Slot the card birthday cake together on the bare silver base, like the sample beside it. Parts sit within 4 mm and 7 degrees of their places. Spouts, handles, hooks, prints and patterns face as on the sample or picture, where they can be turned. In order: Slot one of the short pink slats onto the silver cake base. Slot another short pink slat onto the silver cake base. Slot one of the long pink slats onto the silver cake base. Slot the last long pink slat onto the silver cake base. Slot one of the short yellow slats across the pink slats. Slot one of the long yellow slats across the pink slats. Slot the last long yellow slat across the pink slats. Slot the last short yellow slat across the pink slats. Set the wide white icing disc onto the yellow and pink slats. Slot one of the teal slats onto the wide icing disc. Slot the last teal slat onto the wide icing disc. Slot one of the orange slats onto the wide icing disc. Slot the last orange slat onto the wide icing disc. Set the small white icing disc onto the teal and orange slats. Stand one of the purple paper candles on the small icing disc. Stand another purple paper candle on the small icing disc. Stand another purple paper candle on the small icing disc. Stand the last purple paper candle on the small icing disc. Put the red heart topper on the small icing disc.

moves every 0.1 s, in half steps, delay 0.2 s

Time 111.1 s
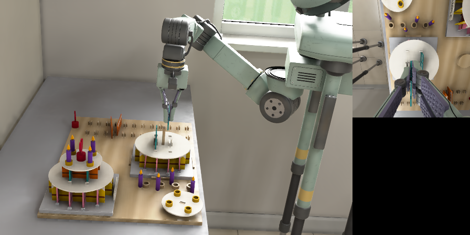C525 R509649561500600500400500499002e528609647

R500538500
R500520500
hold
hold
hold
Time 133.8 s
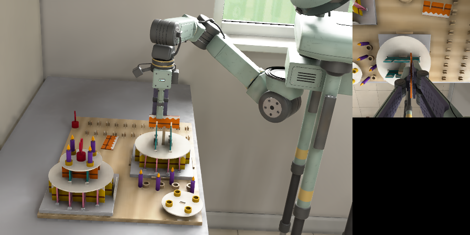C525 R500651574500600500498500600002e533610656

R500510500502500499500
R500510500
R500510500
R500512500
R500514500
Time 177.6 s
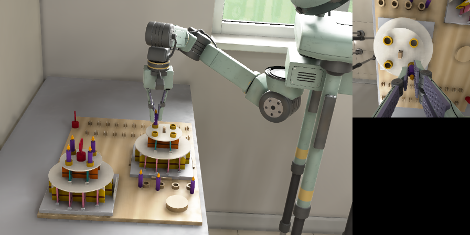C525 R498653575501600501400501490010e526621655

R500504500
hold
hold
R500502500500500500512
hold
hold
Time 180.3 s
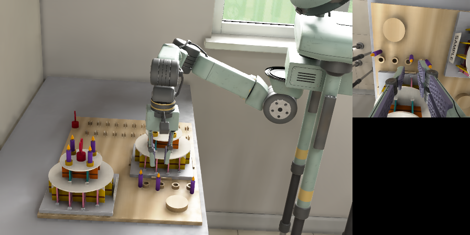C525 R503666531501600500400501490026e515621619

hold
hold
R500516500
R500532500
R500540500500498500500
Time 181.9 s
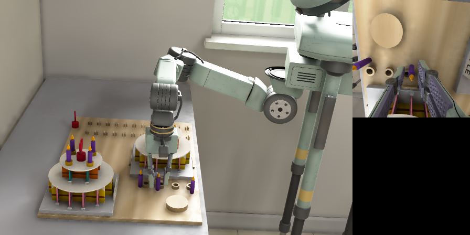C525 R503681531500600500401500490026e513628620

hold
hold
hold
hold
hold
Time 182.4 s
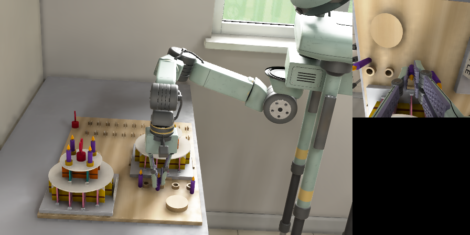C525 R503681531500600500401500490010e513628620

R500478500
R501454502
R502432512
R505418528
R508418546
R513426561
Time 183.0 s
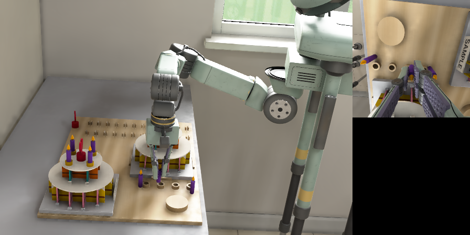C525 R503670533500600500401500490010e515622622

R514440573500500500500
R517448581
R516452585
R516456585
R516462585
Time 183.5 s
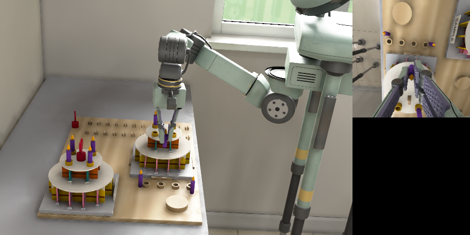C525 R506654549500600499401500490010e520616636

R516470585
R514494573
R511516555
R504526532
R502528514
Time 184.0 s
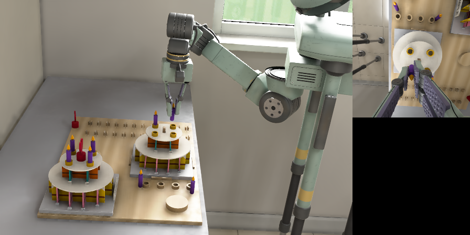C525 R511646572499600499401499490010e529616657

R501520504
hold
hold
hold
R500502500
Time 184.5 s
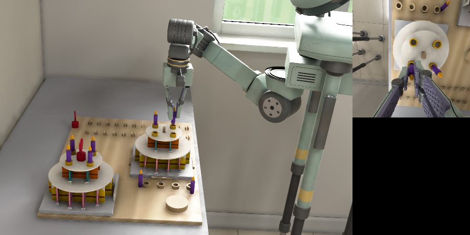C525 R511650575500600500401500490010e530618659

R499506498501500497500
R499510498
R500510500
R500510500
R500510500
R500510500
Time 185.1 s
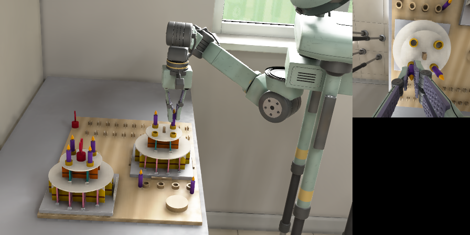C525 R511652575501600500401501490010e529619659

R500510500
R498510501
hold
hold
hold
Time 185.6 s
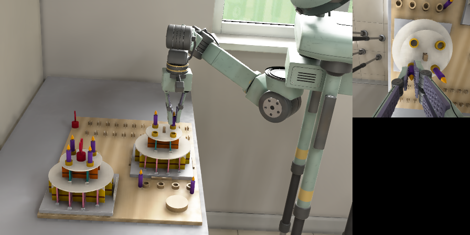C525 R511654575501600500401501490010e529620659

R500502500500502500512
hold
R500502500500500500500
hold
hold
hold
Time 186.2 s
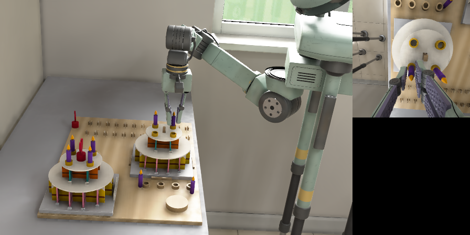C525 R511655575501600500400501490020e529620659

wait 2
R500478500
R499454498e499486490
R496432495
R493422485500500500504
R481450460
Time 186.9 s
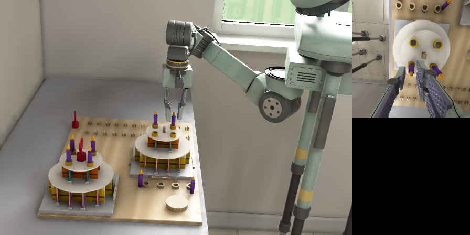C525 R511650575501600500400501490022e529619658

R467492435
R460532425
R460552425
R463560428499500503500
R463564428
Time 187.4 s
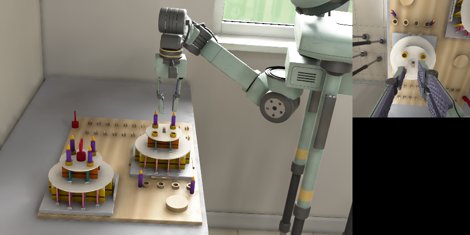C525 R504643561502600501400502490026e523614641

R463564428
R465562429
R467558435
R472552444499500503500
R479538460
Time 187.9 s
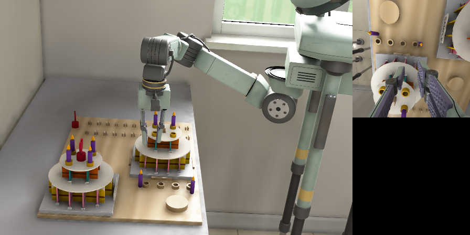C525 R494659542501600500400501490026e516620625

R485526473
R492514488
hold
R500500500
hold
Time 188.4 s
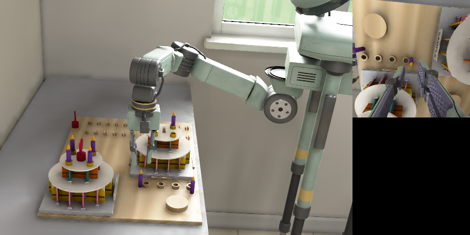C525 R490667534500600500400500490026e514623619

R499504498
R501516497
R503530497
R502538499
R500542500
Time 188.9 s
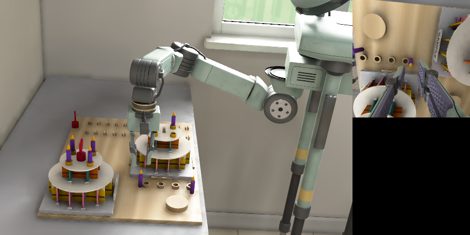C525 R490668534500600500400500490026e514624619

R498542501
R500540500
R500530500
R500518500
hold
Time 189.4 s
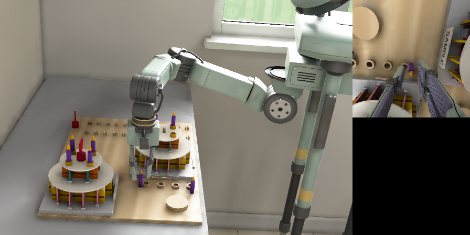C525 R490680533500600500400500490026e513629620

hold
R500500500
R500500500500500500483
hold
hold
hold
